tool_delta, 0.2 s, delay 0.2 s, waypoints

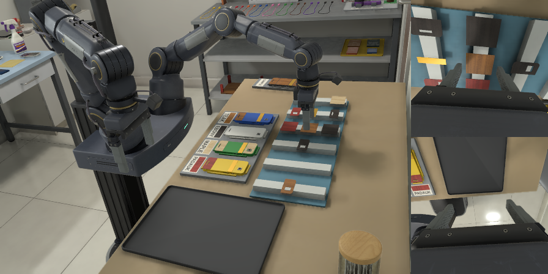R -232 485 804, 0 100 0, -38 0 -92, 110. L 251 658 1169, 0 100 0, -38 0 -93, 72. Base. Camera 712, -7 50 86, 99 14 0

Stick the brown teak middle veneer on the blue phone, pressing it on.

R499500500500500499500 L502500518500500501500 B500500500
